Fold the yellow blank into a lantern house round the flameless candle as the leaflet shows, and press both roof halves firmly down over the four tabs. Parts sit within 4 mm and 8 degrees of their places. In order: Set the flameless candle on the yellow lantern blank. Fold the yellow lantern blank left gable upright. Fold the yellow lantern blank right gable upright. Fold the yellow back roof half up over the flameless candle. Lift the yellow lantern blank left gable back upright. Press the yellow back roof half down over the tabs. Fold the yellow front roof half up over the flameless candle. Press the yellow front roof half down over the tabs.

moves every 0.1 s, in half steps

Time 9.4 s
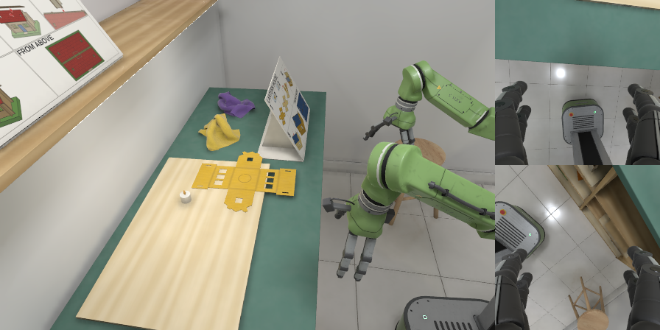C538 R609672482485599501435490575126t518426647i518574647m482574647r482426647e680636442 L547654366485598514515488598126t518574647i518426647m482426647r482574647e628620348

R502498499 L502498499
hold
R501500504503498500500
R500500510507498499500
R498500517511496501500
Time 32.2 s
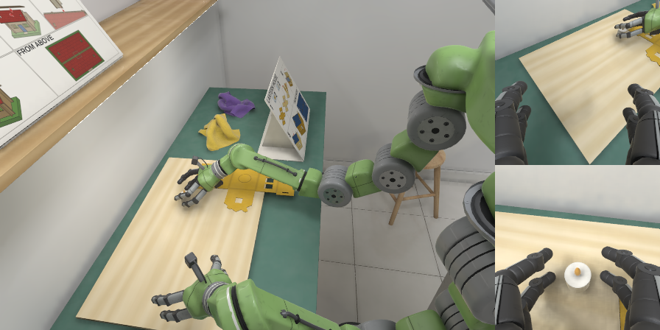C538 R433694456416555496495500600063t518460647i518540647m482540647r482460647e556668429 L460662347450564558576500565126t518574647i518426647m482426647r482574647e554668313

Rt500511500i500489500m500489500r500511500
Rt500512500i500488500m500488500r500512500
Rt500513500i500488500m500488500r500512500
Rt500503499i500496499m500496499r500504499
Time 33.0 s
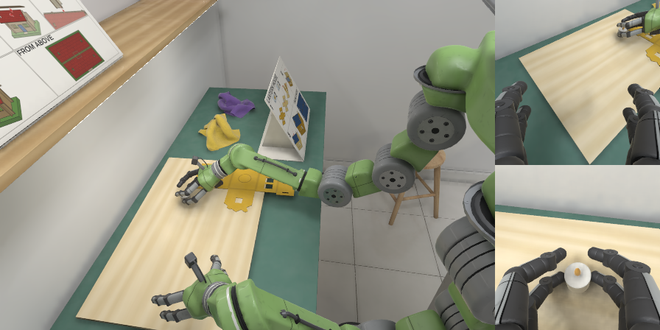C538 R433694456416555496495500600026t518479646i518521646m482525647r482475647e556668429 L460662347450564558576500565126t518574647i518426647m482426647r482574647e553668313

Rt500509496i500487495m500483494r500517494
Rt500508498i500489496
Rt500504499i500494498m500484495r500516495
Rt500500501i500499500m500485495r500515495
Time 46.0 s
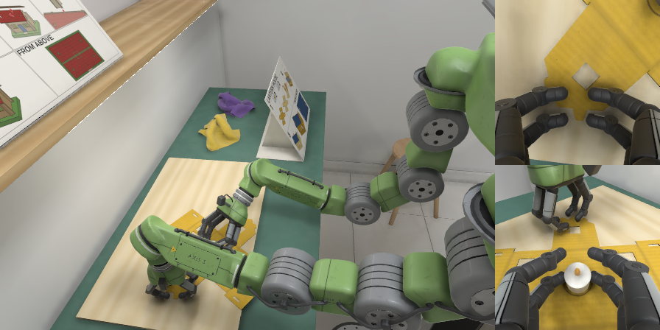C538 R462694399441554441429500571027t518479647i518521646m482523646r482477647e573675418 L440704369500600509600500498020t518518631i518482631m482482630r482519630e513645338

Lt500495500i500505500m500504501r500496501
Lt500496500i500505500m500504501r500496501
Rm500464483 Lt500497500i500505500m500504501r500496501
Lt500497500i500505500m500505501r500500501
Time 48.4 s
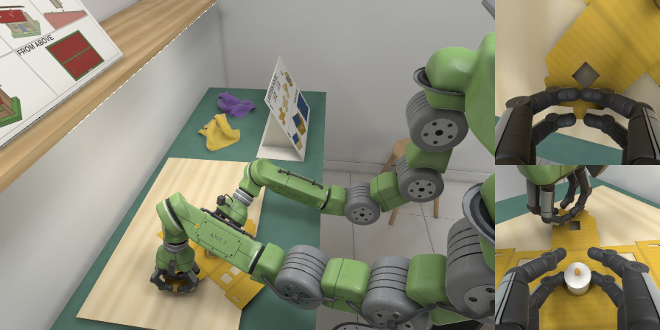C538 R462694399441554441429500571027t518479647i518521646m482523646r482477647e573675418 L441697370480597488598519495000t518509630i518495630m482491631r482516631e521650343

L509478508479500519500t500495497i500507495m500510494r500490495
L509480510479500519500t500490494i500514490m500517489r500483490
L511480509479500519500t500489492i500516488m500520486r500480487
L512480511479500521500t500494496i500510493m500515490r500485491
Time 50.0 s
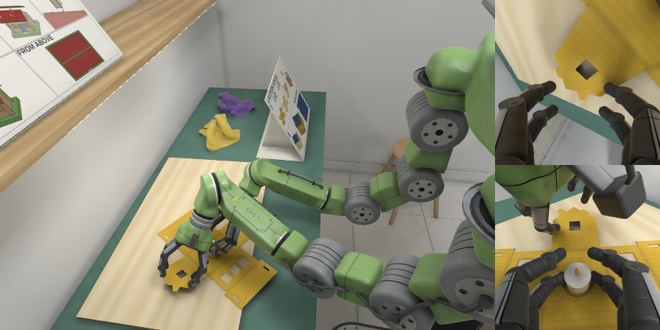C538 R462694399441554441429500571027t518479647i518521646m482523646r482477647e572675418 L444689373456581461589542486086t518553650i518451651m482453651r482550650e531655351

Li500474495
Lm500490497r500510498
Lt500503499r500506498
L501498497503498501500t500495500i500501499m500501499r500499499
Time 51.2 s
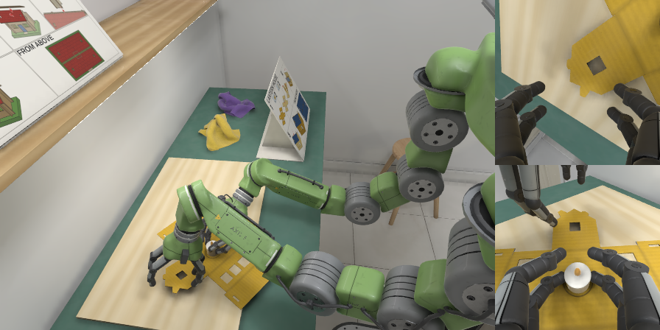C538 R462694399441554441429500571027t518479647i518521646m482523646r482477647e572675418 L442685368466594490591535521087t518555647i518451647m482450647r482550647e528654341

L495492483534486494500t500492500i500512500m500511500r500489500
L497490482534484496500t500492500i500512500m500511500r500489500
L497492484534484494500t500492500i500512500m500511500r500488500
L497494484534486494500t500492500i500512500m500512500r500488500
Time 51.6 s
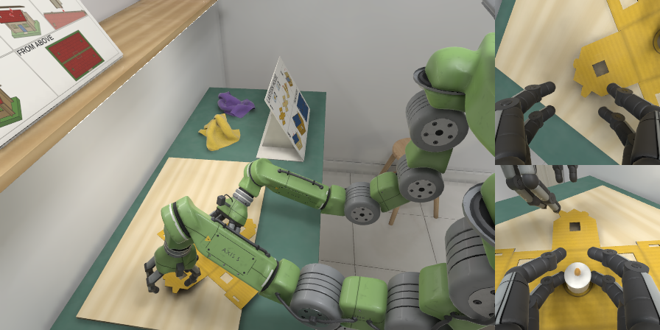C538 R462694399441554441429500571027t518479647i518521646m482523646r482477647e572675418 L441684366470595508589525537067t518546647i518463647m482461647r482538647e527654334

L500496485534486496500t500492500i500512500m500512500r500487500
L500498487534484496500t500489500i500511500m500513500r500488500
L500500487534484494500t500488499i500506499m500506499r500494499
L503502489534486494500t500487499i500504499m500506499r500496499
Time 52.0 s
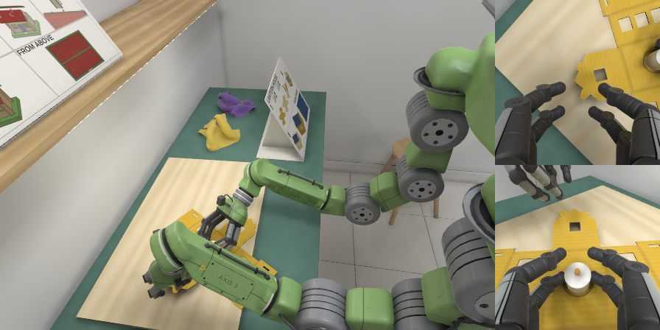C538 R462694399441554441429500571027t518479647i518521646m482523646r482477647e572675418 L441683363472591532584508553039t518532647i518477647m482476647r482523647e528656327

L505504490534486496500t500497499r500497499
L506506492534484496500t500496499i500511497m500512497r500489497
L506510492532484494500t500499500i500500501m500501500r500499500
L506512492532486494500t500496501i500498501
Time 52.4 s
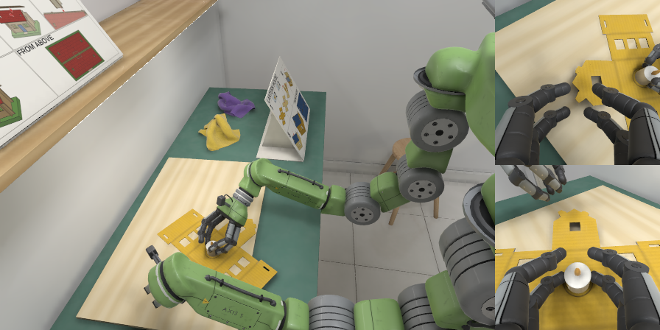C538 R462694399441554441429500571027t518479647i518521646m482523646r482477647e572675418 L442684362470581550577490563026t518525646i518484645m482483645r482516645e532660321

L508514493534486496500t500497501
L509514495534484496500t500498500i500499500m500499500r500501500
Rm500464484e498498501 L510516497534484496500t500493497i500512496m500512496r500489496e528534483
L511516496534484496500t500498500i500499500m500499500r500501500
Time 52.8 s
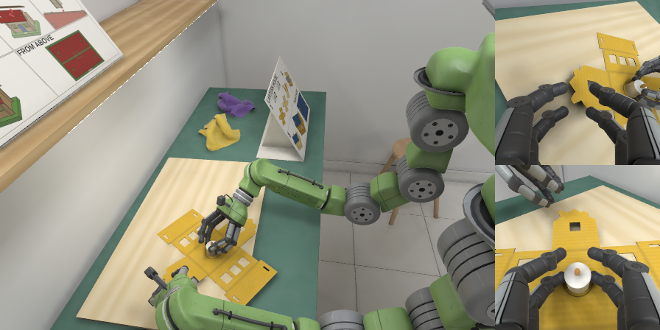C538 R462694399441554441429500571027t518479647i518521646m482523646r482477647e572675418 L443687361467570564570473566027t518522646i518480646m482480646r482520646e538666316

L511516496534486494500i500497501m500497501r500503501
L510516497534486494500
L510516497532486496500
L510516497529486497500
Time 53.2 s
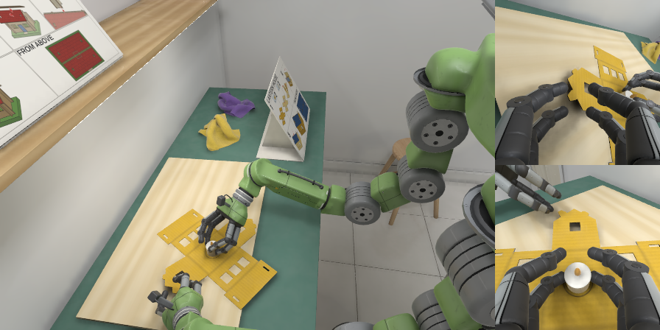C538 R462693399441554441429500571027t518479647i518521646m482523647r482477647e572675418 L445691361461551577560451563025t518521647i518479647m482480646r482520646e545672314

Rm500464483 L506508500516492499500
L504502499506498498500
hold
hold
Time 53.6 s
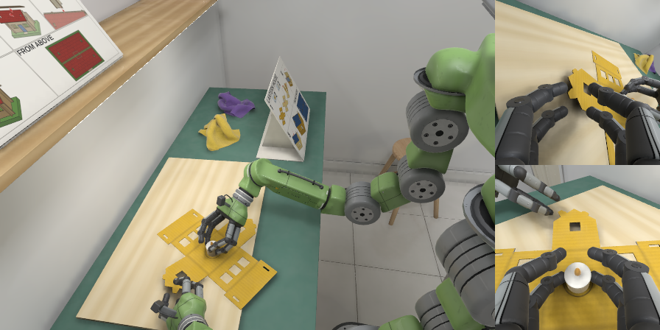C538 R462693399441554441429500571027t518479647i518521646m482523647r482477647e572675418 L445692361459546579557445561026t518521647i518479647m482479646r482520646e547673313

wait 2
L501498504
L502500506
L503500503
hold
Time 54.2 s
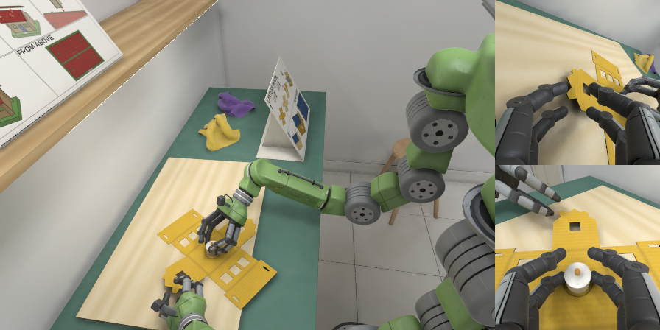C538 R462693399441554441429500571027t518479647i518521646m482523647r482477647e572675418 L445692361459546579557445561026t518521647i518479647m482479646r482520646e548673314

hold
hold
L494506514
L486512529
L484506536
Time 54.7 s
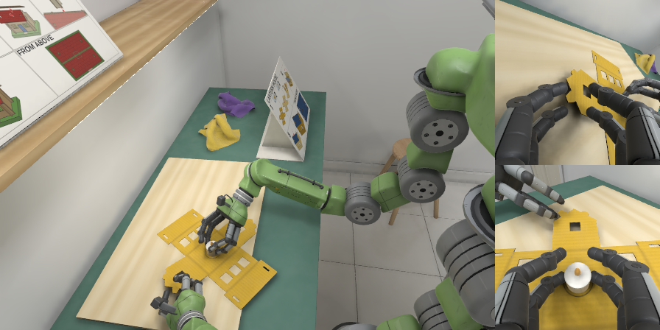C538 R462693399441554441429500571027t518479647i518521646m482523647r482477647e572675418 L444693363459546579557445561026t518521647i518479647m482479646r482520646e546673314

L487494533
L498472526
L508452518
L518446517
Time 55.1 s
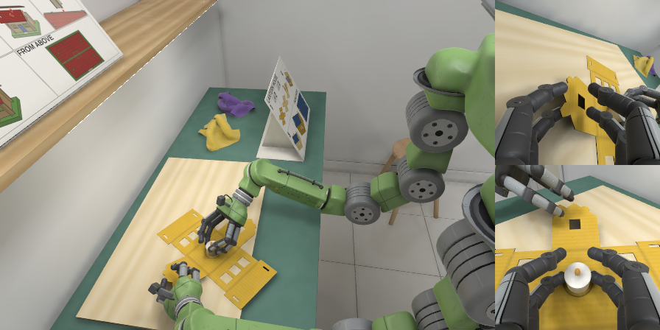C538 R462693399441554441429500571027t518479647i518521646m482523647r482477647e572675418 L443688370459546579557445561026t518521647i518479647m482479646r482520646e545672316

L524448522501500502500
L529462526497500503500
L532482528495500506500
L531510524492500509500
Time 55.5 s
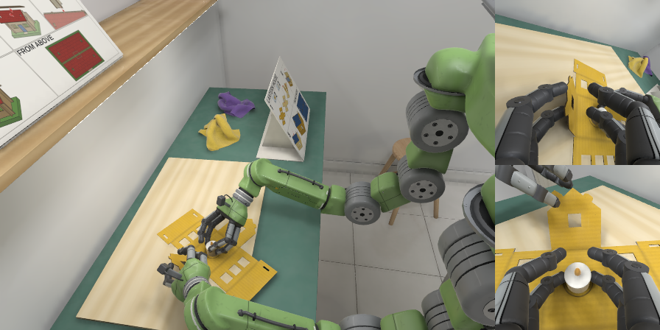C538 R462693399441554441429500571027t518479647i518521646m482523647r482477647e572675418 L448680376458547578558448563026t518521647i518479647m482478647r482520646e549672318

L529532518489500512500m500501500
L525540513488502510500
L522534510490502509500
L514520506494500506500
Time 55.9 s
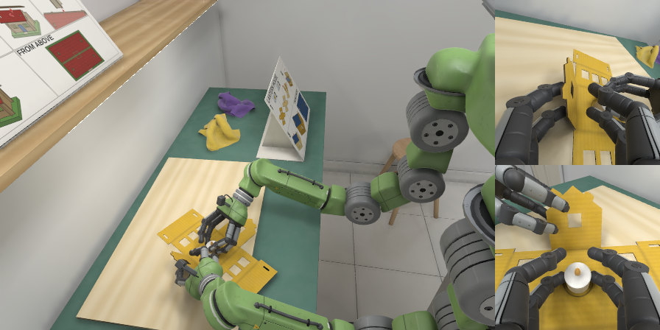C538 R462694399441554441429500571027t518479647i518521646m482523647r482477647e572675418 L453688379454549574562458566026t518521647i518478647m482479647r482520646e556675318

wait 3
Li500501499
hold
hold
Li500502500
hold
hold
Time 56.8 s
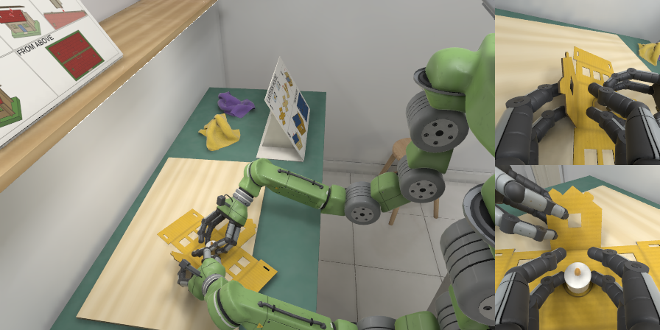C538 R462693399441554441429500571027t518479647i518521646m482523647r482477647e572675418 L454689379454550573562459567026t518521647i518479647m482479647r482520646e557675319

Rm500464482 Lt500495500i500499500m500505500r500496500
hold
Lt500495500m500505500r500496500
Lt500495500m500505500r500496500
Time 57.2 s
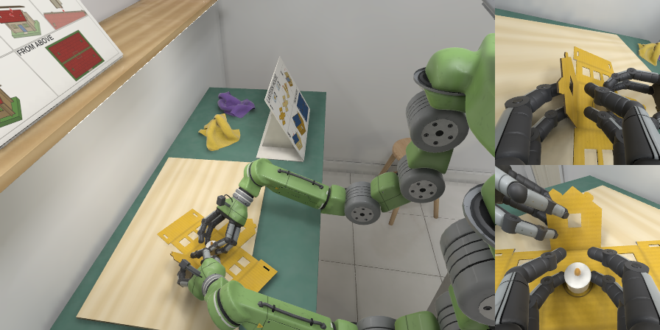C538 R462694399441554441429500571027t518479647i518521646m482523646r482477647e572675418 L454689379454550573562459567022t518515647i518477647m482483647r482517646e557675319

Lt500495500m500505500r500496500
Lt500495500m500500499r500496500
Lt500495500m500499499r500496500
Lt500495500r500496500
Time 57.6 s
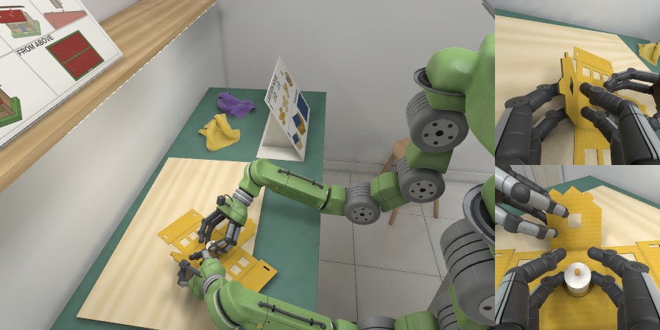C538 R462694399441554441429500571027t518479647i518521646m482523646r482477647e572675418 L454689379454550573562459567015t518509647i518478647m482484646r482512646e557675319

Rm500464483 Lt500495500r500496500
Lt500496500r500496500
Lm500499500r500496500
Lr500496500
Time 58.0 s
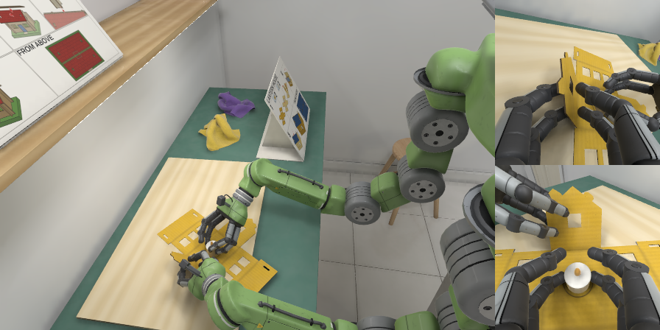C538 R462694399441554441429500571027t518479647i518521646m482523646r482477647e572675418 L454689379454550573562459567011t518505647i518478647m482483646r482508646e557675319

Lt500498499i500503499m500503499r500498499
Lt500491495i500515495m500514495r500488494
Lt500483490i500527489m500526488r500477486
Lt500480487i500532484m500531482r500472481
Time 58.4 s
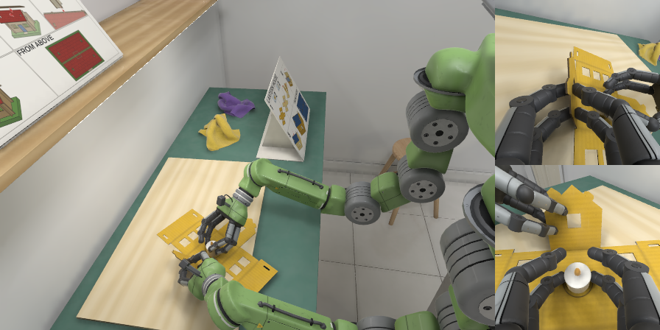C538 R462694399441554441429500571027t518479647i518521646m482523646r482477647e572675418 L454689379454550573562459567000t518498643i518486644m482489644r482502644e557675319

Li500527486m500528484
L501498497
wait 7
Rt500493500i500505500m500504500r500495500
hold
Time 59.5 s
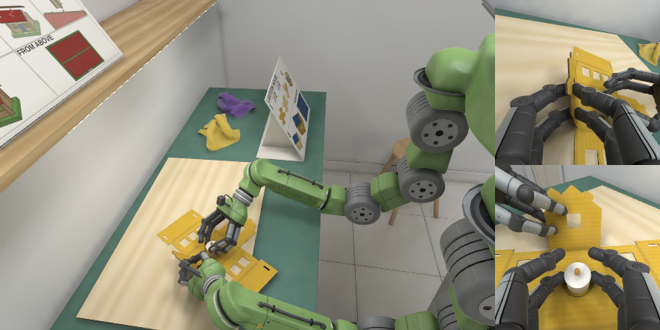C538 R462694399441554441429500571032t518475647i518523646m482524647r482475647e572675418 L454689379454550573562459567000t518498643i518486644m482490644r482501643e557675318

Rt500493500i500505500 L502496499
Rt500492500i500505500m500504500r500494500
Ri500505500m500505500r500495500
Ri500505500m500505500r500495500
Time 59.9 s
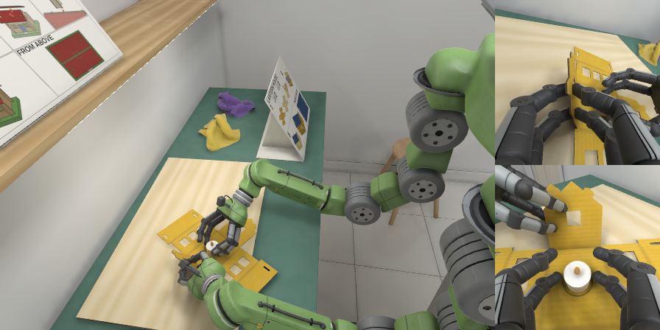C538 R462694399441555441429500571046t518467647i518528647m482528647r482470647e573675418 L454689379454550573562459567000t518498643i518486644m482490644r482501643e557675319

Ri500505500m500505500r500496500
Ri500505500m500504500
Rm500503500
Ri500502500
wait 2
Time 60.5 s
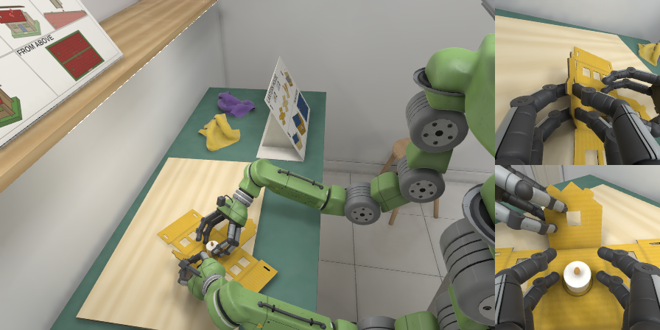C538 R462694399441555441429500571053t518466647i518534646m482534647r482466647e573675418 L454689379454550573562459567000t518498643i518486644m482490644r482501643e557675318

R508488506t500502500i500497500m500497500r500503500
R517476514t500506499i500492499m500491499r500509499
R522468518t500502500i500497500m500497500r500503500
R523462520i500501500m500501500r500499500
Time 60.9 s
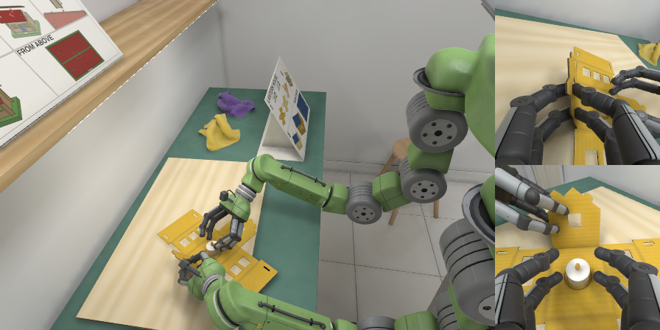C538 R465690401441555441430500571044t518469646i518529646m482529646r482471646e574675418 L454689379454550573562459567000t518498643i518486644m482490644r482501643e557675318

R521466519
R516470516i500502500
R509484510
hold
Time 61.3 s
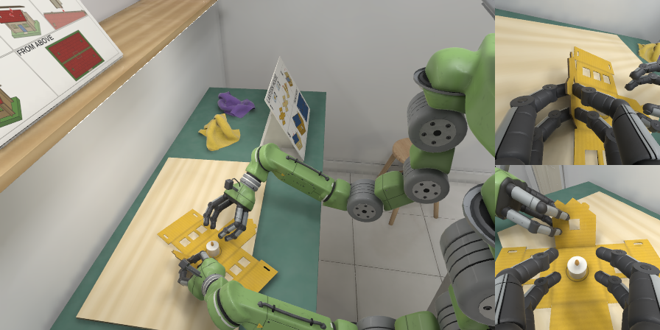C538 R468684405441555441430500571048t518468647i518532646m482532646r482468647e575674419 L454689379454550573562459567000t518498643i518486644m482490644r482501643e557675319

hold
R511498513494506494500t500503500i500498500m500498500r500503500 L504498501495500506500
R519496528487514485500t500509500i500492500m500492500r500508500 L508496504490500509500
R523496533486516481500t500512500i500488500m500488500r500512500 L511494509486500515500
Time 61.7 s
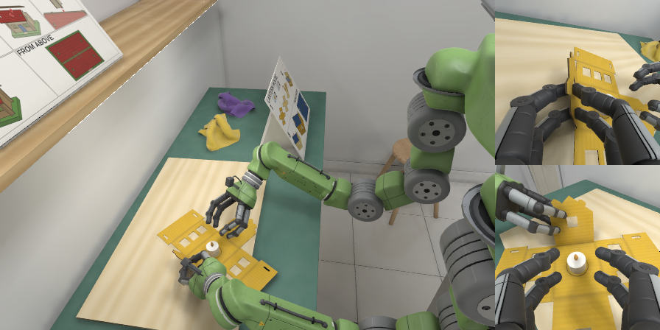C538 R470684408441555441433508574042t518472647i518530646m482530646r482471647e576673420 L454689379452551572563463568000t518498643i518486644m482490644r482501643e558675319

R523498533486516481500t500511500i500489500m500488500r500512500 L512492513481500519500t500484490
R521498533484518482500t500505500i500496500m500495500r500505500 L514492512477500520500
R521498533484518482500t500503500i500496500m500495500r500504500 L514494512477500522500
R521498533486516481500t500503499i500497499m500497499r500503499 L512498513479500521500
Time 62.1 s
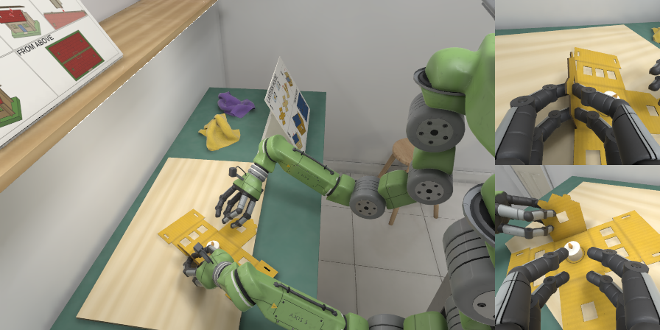C538 R474684414441556442444523580023t518481647i518521646m482520646r482481647e578672421 L456687381446554564567481572000t519498643i518486644m482490644r482501643e562676320

R521498533486516481500t500507497i500491497m500491497r500509497 L512498513479500519500
R521498533486518481500t500501500i500501500m500500501r500501500 L514496512479500519500
R523498533486518481500t500503499i500496499m500496499r500504499 L514500512477500522500
R523498533486516481500t500497502i500502502m500503502r500497502 L514500512477500522500
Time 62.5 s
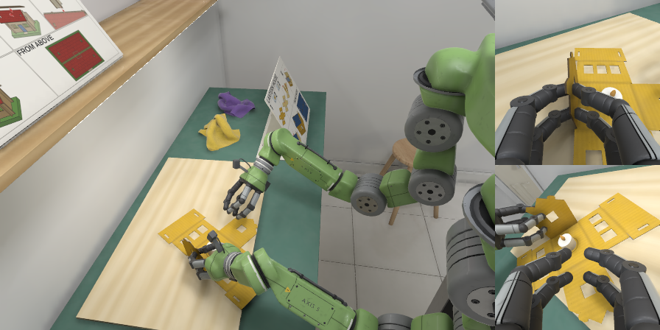C538 R479684423441558444461541583015t518485646i518517645m482515646r482485645e579671422 L459688384436554554568507573000t519498643i518486644m482490644r482501643e566677320

R520498531484516482500 L514500510479500519500
R520498531484516482500e499500511 L514504510479500519500e506500500
R520498531486516481500t500499500m500501500 L512506511479500521500
R518500530486518481500 L512506513479500521500
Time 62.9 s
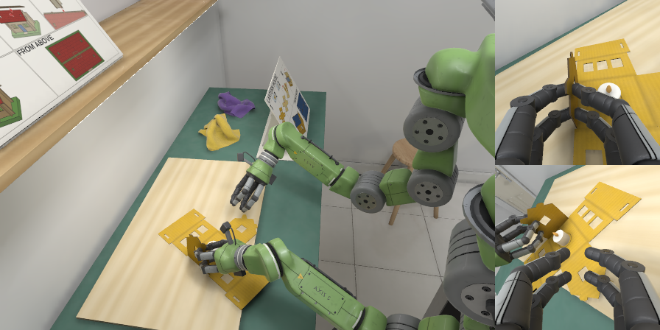C538 R483684430443560444478555581018t518483647i518517647m482517647r482483647e580670424 L461688387428552546565529570000t519498643i518486644m482490644r482501643e570678320

R517504526486518481500 L512504511479500519500
R514508523486516481500 L511504509480500517500
R512510517486516481500 L508504506487500512500
R509510516486518481500 L502498499501500502500
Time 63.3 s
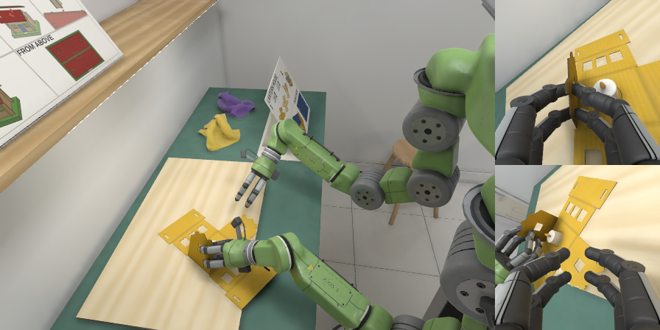C538 R486685436444561444497566575018t518483647i518517647m482517647r482483647e580669426 L463689389422549539561546565000t519498643i518486644m482490644r482501643e572679320

R509514514486518481500 L495494491512500490500
R508516512484516482500e501496502 L491492486521500481500e486502502
R506516511484516482500e499496504 L488492483528500475500
R503518510486516481500e499498504 L486492481530500474500
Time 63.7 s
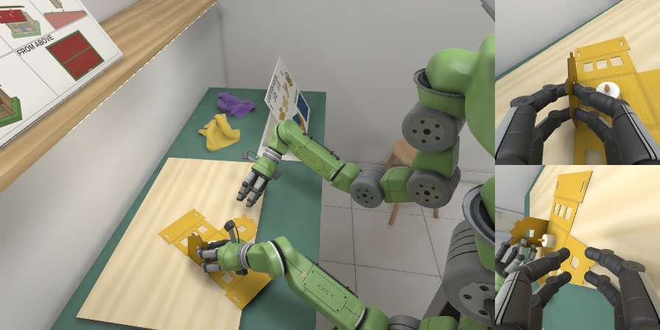C538 R487689439445562444516574566018t518483647i518517647m482517647r482483647e580668427 L461688387428552546565528570000t519498643i518486644m482490644r482501643e570679320

R502518508486518481500e497500503 L486494483526500477500
R504518507486518481500 L494496487520502490500
R505518509486516481500 L503496491513500502500
R505516509486516483500 L512498490512500511500
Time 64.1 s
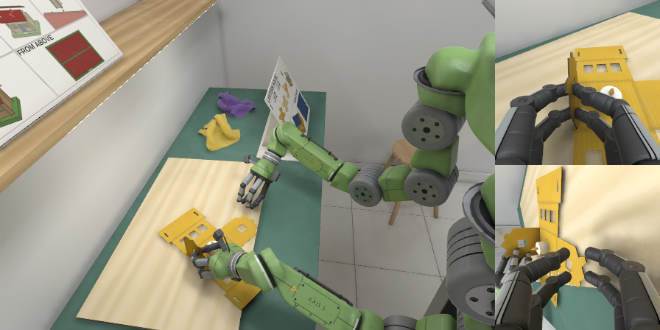C538 R488693441447564444533576555018t518483647i518517647m482517647r482483647e579667428 L460688385433552554568511573000t519498643i518486644m482490644r482501643e569678319

R504514507489514487500 L512498490514500517500
R503508503493508492500 L512500490516500516500
L510498491516500516500
L506500492
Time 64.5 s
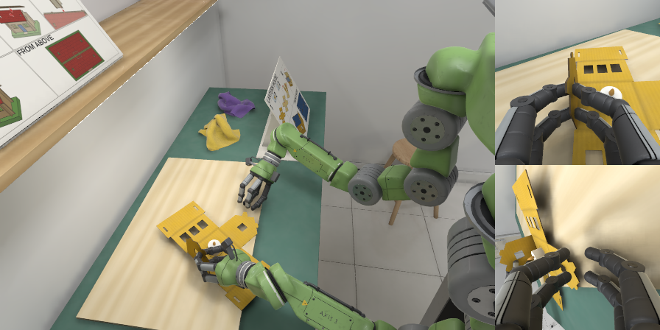C538 R488696442448564443544577547018t518483647i518517647m482517647r482483647e579667428 L462687383428537559566511574000t519498643i518486644m482490644r482501643e576680315

hold
L502500499501500502500
L502500499
hold
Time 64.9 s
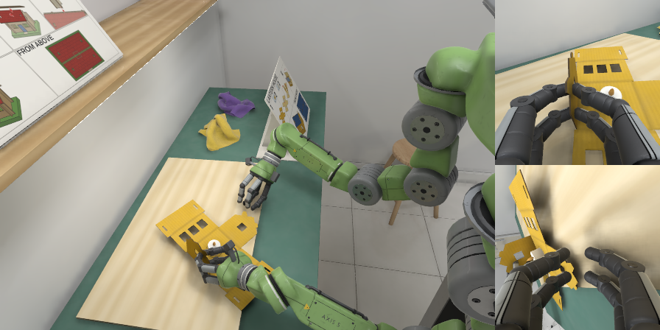C538 R488696442448564444544577547018t518483647i518517647m482517647r482483647e579667428 L462687382427535559566511574000t519498643i518486644m482490644r482501643e577680315

R501500496
R493504483500502500500
R483506472
R480504469
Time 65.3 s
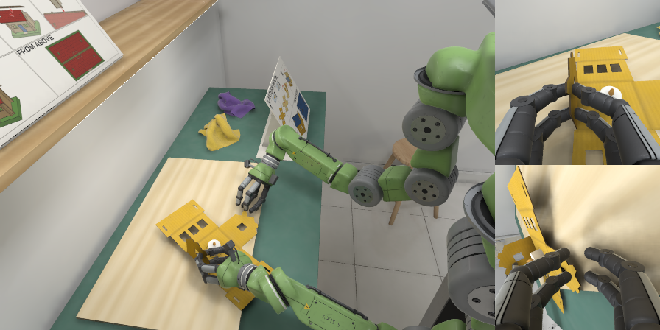C538 R486696439447564444544577546018t518483647i518517647m482517646r482483647e579668427 L462687382427535559566511574000t519498643i518486644m482490644r482501643e577680315

R481502472
R488502483
R496500493
hold
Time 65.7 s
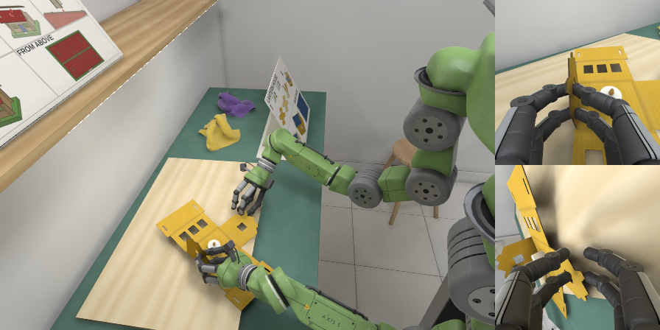C538 R483697436448564444544576547017t518483647i518516646m482516646r482483647e578668426 L462687382427535559566511574000t519498643i518486644m482490644r482501643e577680315

hold
Rt500503500i500498501m500499501r500503500
Rt500505500i500496500m500496500r500506500
Rt500505500i500495500
Rt500505500i500494500m500495500r500506500
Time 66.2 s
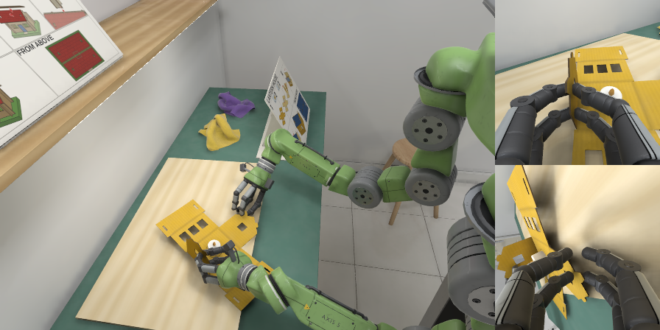C538 R483697436448564444544577547011t518487647i518514647m482514647r482487647e578668426 L462687382427535559566511574000t519498643i518486644m482490644r482501643e577680315

R502498499t500505500i500495500m500495500r500506500
Rt500505500i500495500m500495500r500506500
Rt500505500i500494500m500499500r500501499
Rt500501499i500497499m500496498r500505498
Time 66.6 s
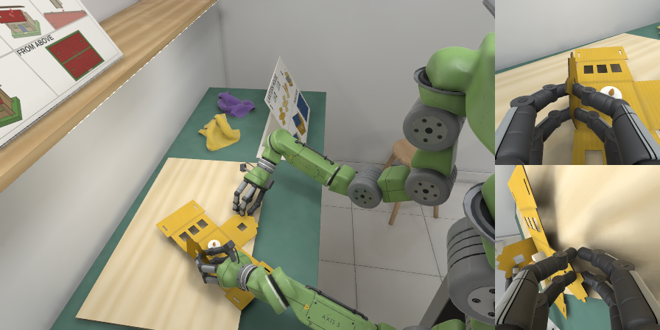C538 R483697436447564444544577546000t518493647i518507647m482511647r482491647e578668426 L462687382427535559566511574000t519498643i518486644m482490644r482501643e577680315

Rt500504497i500493496m500490495r500510495
Rt500503498i500495497m500492497r500509497
Rt500502499i500497498m500494498r500507497
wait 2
R501488496503500497500
